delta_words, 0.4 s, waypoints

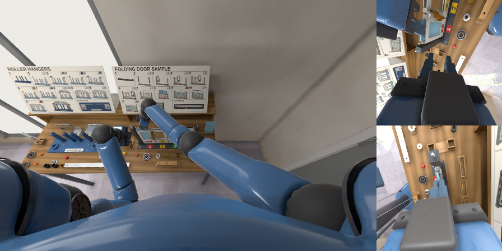R -284 722 437, -40 92 0, -1 0 100, 3. L -324 663 335, 0 92 39, 1 39 -92, 30. Base. Head 0 58. Camera 956, 0 85 53, 100 0 0

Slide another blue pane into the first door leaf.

R right 1 down 9 away 1 tipaway 0 close 3 L right 0 B500500500
